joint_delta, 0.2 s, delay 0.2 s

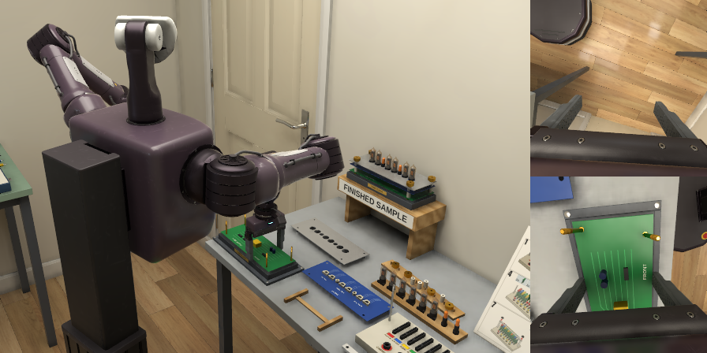R joints 85 5 -114 78 -65 0 90, 462 15 839, 0 0 -100, -97 26 0, 99. L joints -11 127 -28 111 -40 21 115, 344 508 966, 0 0 -100, 0 100 0, 110. Torso joints 775. Base. Camera -620 -887 1741, 70 58 -42, 64 -76 1

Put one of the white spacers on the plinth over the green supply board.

R499499500498500500500511 B500500500
